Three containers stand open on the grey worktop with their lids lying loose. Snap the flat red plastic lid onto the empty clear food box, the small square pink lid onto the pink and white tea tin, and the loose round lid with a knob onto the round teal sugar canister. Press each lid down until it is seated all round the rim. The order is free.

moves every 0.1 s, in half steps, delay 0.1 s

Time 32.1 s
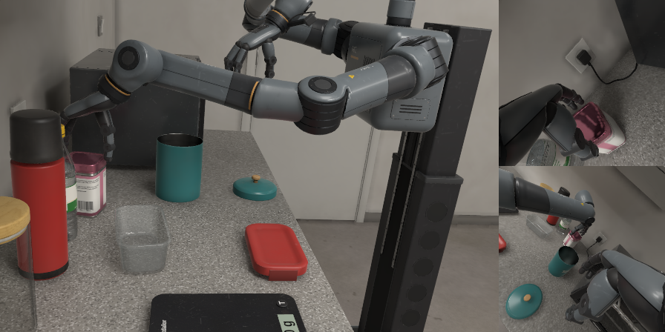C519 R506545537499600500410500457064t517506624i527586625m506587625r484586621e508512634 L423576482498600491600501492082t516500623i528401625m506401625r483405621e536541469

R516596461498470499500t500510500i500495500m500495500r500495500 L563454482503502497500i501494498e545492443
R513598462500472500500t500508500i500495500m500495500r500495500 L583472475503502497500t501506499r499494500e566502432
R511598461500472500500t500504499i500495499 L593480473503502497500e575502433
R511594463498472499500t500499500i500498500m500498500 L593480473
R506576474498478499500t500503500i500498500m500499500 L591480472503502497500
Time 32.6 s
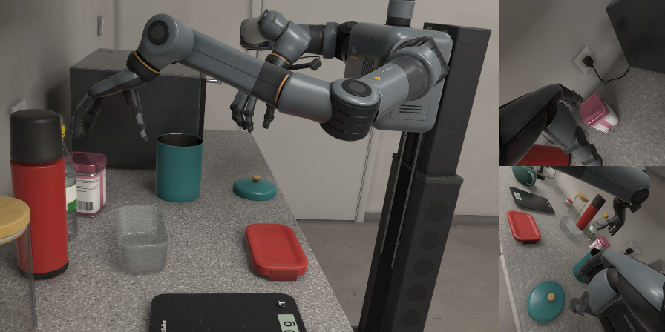C519 R511570526500600500425500434039t517519624i526574625m506575625r485575621e507525629 L440564477499600493600500490096t517514622i529396624m506393625r482394621e550540454

R502554484497486501500t501512498i500494499m500497499e504538495 L588476469503502497500
R501530492497492501500t500502500i500498500m500499500e503524497 L583474460503502497500
Rt499497500i500502500 L578472452503502497500
R498500499500500500500t499494501 L570468444503502497500
L560468442503500497500
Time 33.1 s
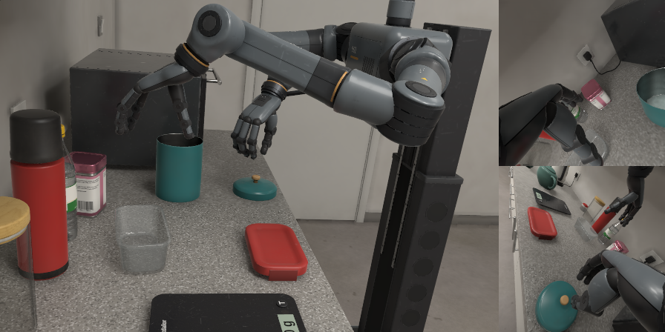C519 R512583521500600499434499425035t517522623i526572624m506573625r485574621e507532628 L465557465500600496599500489096t517513622i529396624m506393625r482393621e576534440

R499500502 L543474453503500497500
L527480466
L512490481
hold
L501500498
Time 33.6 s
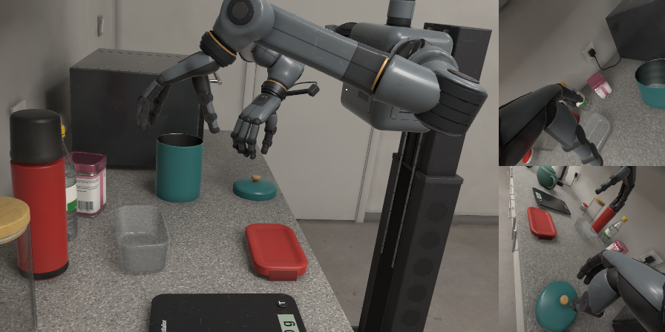C519 R512583521500600499434499425037t517520624i526573624m506573625r485574621e507532628 L474552455501600498599499488096t517513622i529396624m506393625r482393621e583530437

hold
R500504500
R502520501
R504540501 L499500502
R504554501
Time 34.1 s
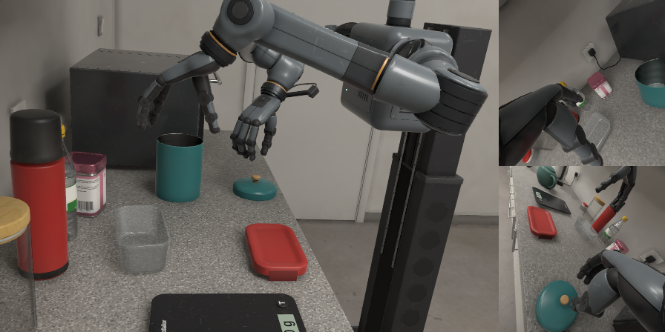C519 R512586521500600499434499425037t517520624i526573624m506573625r485574621e507534628 L474552455502600498599498489096t517513622i529396624m506393625r482393621e583530437

R502556501
R502544501
R503530499
R503522499
R502518501
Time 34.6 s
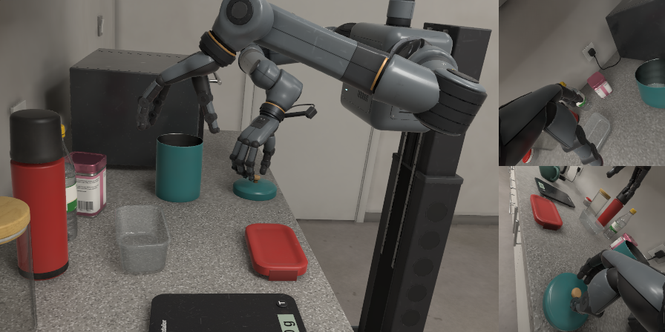C519 R513598521500600499434500425037t517520624i526573624m506573625r485574621e508539627 L474553455502600498599498489096t517513622i529396624m506393625r482393621e583530438

R499510502
hold
hold
hold
Rt500506500i500496500m500495500r500495500
hold
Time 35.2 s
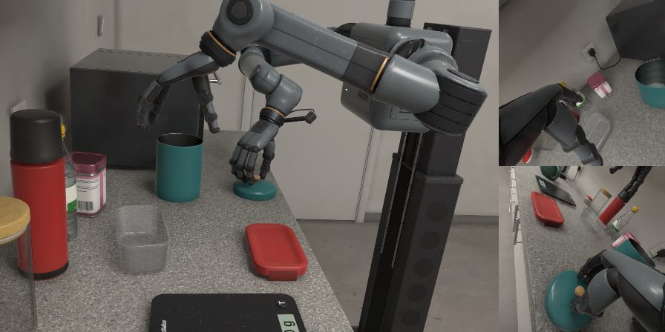C519 R513599521500600499434499425037t517520624i526573624m506573625r485574621e508539628 L474553455502600498599498489096t517513622i529396624m506393625r482393621e583530438

Rt500506500i500496500m500495500r500495500
Rt500505500i500496500m500495500r500495500
Rt500504500i500496500m500495500r500495500
Rt500504500i500496500m500495500r500494500
Rt500505500i500496500m500495500r501494500
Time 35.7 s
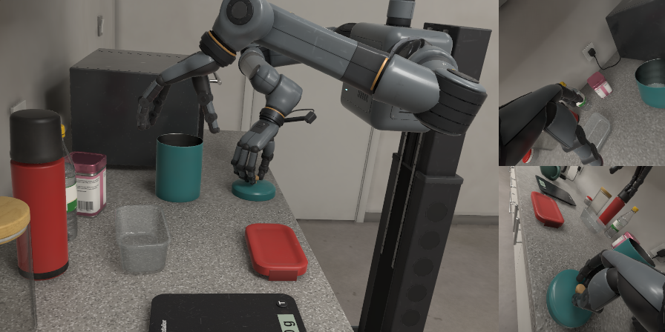C519 R513599521500600499434499425020t517529624i525566624m506564625r486564621e508539628 L474553455502600498599498489096t517513622i529396624m506393625r482393621e583530438

Rt500505500i500496500m500495500r501494500
Rt500500499i500496500m500500499r501494500
Ri500496500m500500499r501494500
Ri500496500r501494500
Rt500504500i500499500m500499500r500500499
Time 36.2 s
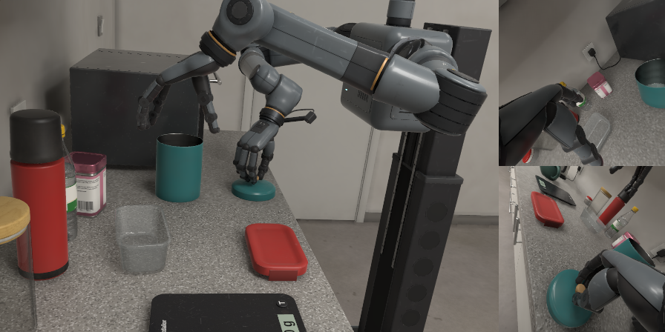C519 R513599521500600499434499425017t517529623i525561625m506563625r487554621e508539628 L474553455502600498599498489096t517513622i529396624m506393625r482393621e583530438

Rt501511498i500497499m500497499
Rr500503500
R500486500t501511497i500495498m500496499
R496462499t501512496i500494497m500495498
R494432498t501513496i499493498
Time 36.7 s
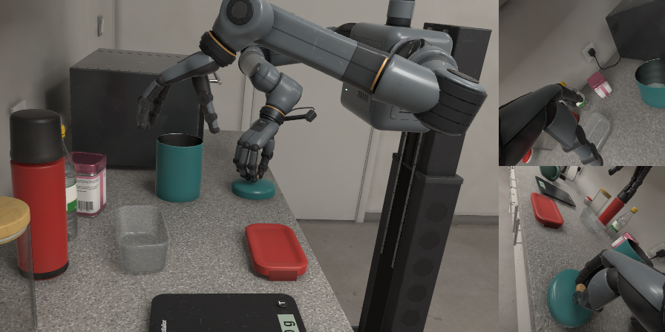C519 R512596521500600499434499425014t516532623i525561624m506563625r487557621e508537628 L474553455502600498599498489096t517513622i529396624m506393625r482393621e583530438

R496410499t502513496m500494498r500499500e493462501
R491400496t502515496i499492498e494460500
R477400488t502517495i499491497m500493498e494456489
R458410481t502518494i499490496m500492497e494458483
R439424475e496470483
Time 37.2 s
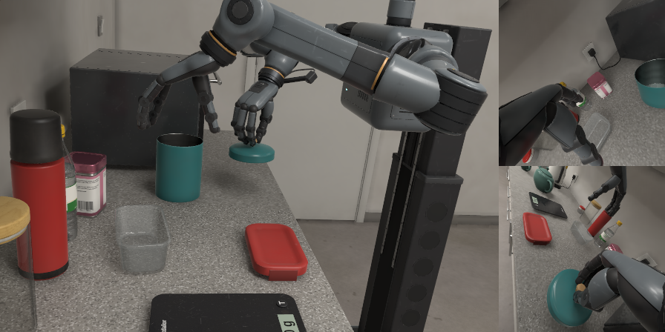C519 R509572519500600499434499425013t516533623i525560625m506563625r487556621e507528627 L474552455502600498599498489096t517513622i529396624m506393625r482393621e583529437

R422438475t503518494
R410454477
R405466479
R403466478 L500498500
R403472478
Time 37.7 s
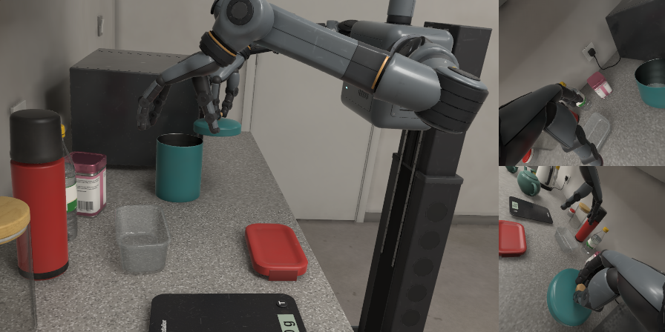C519 R486559513501600500434500425012t516533623i525560624m506563625r487556621e506522621 L474553455502600498599498489096t517513622i529396624m506393625r482393621e583529437

R405480479
R424500485
R456524491
R484532498
R496518500
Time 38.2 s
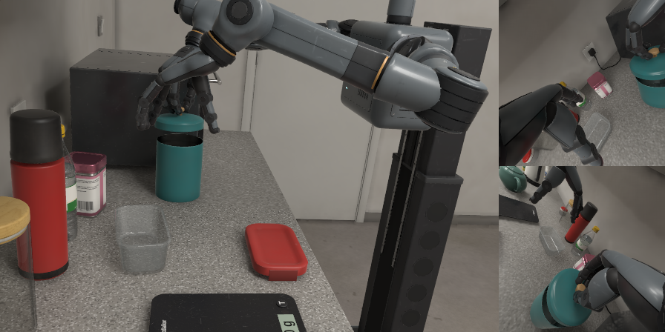C519 R467559509501600500434500425012t516533623i525560624m506563625r487556621e506521613 L474553455502600498599498489096t517513622i529396624m506393625r482393621e583529437

hold
Rt503515495i499492497
Rt502512496i499494498m500493497
R504500501499500502500
R507502503500500504500
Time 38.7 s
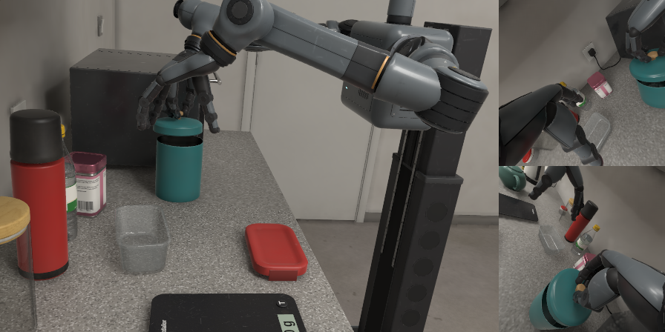C519 R466560509500600499434499425013t517532623i525560624m506562625r487556621e506522613 L474552455502600498599498489096t517513622i529396624m506393625r482393621e583529437

R511502504500502506500
R513500505499502508500
R513502505499500508500
R509506506499500508500
R507508505495500507500
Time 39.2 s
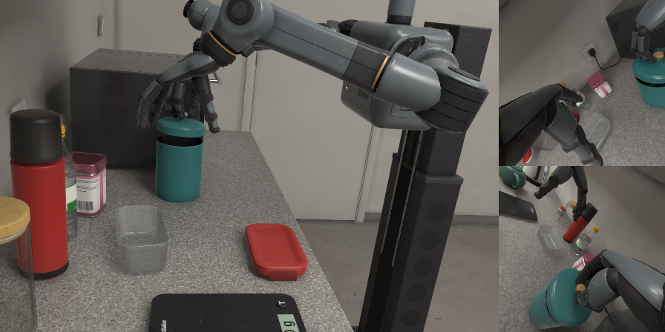C519 R469560510493600499434494425013t517532623i525560624m506562625r487556621e506522616 L474552455502600498599498489096t517513622i529396624m506393625r482393621e583529437

R507510505493500506500
R507510505494500504500
R503508503497500503500
R502508501
R499510497
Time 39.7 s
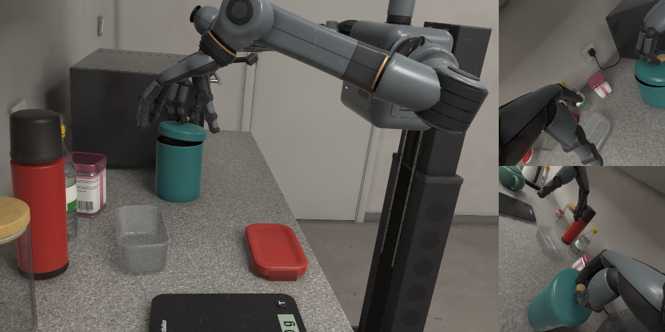C519 R470563511489599494434488426013t517532623i525560624m506562625r487556621e506523620 L474552455502600498599498489096t517513622i529396624m506393625r482393621e583529437

R497508497
R493504495
R493502495503500497500
R496504494507500494500
R496506494507500492500
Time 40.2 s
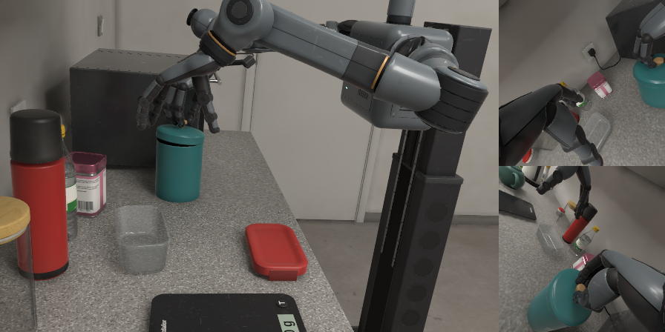C519 R469565509491600497434492425013t517532623i525560624m506562625r487556621e506524617 L474552455502600498599498489096t517513622i529396624m506393625r482393621e583529437

R497508497507500492500
R496508499507500492500
R499508497505500493500
R500510500503500497500
R501510503
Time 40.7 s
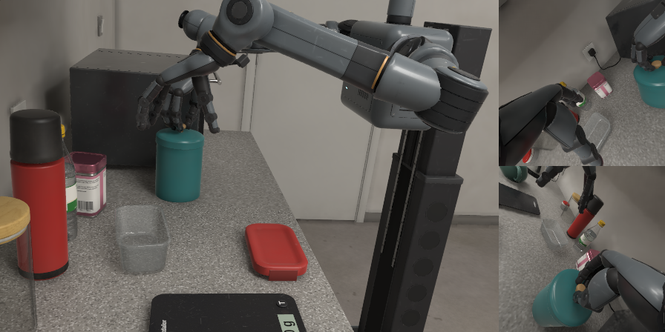C519 R468568509497600503434500425013t517532623i525560624m506562625r487556621e506524613 L474552455502600498599498489096t517513622i529396624m506393625r482393621e583529437

R501510503
R502510501
R502512501
R502514501t502514496i499493498m500493497
R500518500t502516495i499491497m500492496
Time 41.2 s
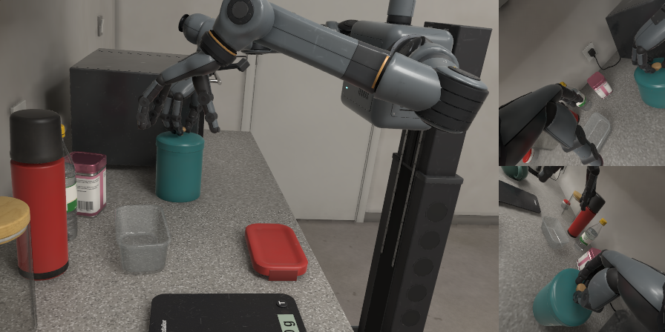C519 R468569509497600502434500425013t517532623i525560624m506562625r487556621e506525613 L474552455501600498599498489096t517513622i529396624m506393625r482393621e583529437

R500520500t502518494m500491496
R500524500
R500528500
R500532500t502519494i499491497m500494498
R498538499
